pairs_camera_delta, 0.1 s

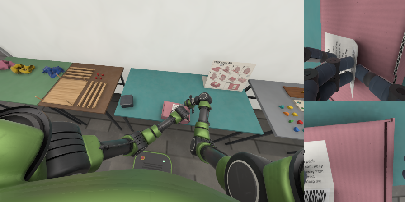R 303 78 930, -6 48 87, 98 22 -5, 126, tips 0 -75 146, 12 74 147, -12 74 147. L 219 111 901, 14 -16 98, -15 97 18, 0, tips 0 7 145, 12 -9 146, -12 -8 147. Base. Camera 1729, 0 -53 -85

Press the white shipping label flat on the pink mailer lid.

R: position x=-1 y=+13 z=+6 rotation rx=-0.2 ry=+0.1 rz=+0.0 thumb thumb_x=+0 thumb_y=+0 thumb_z=+0 index index_x=+0 index_y=+0 index_z=+0 middle middle_x=+0 middle_y=+0 middle_z=+0 | L: position x=+0 y=-3 z=-1 grip=+7 thumb thumb_x=+0 thumb_y=+5 thumb_z=+0 index index_x=+0 index_y=-5 index_z=+0 middle middle_x=+0 middle_y=-5 middle_z=+0 | base forward=+0 left=+0 turn_left=+0.0
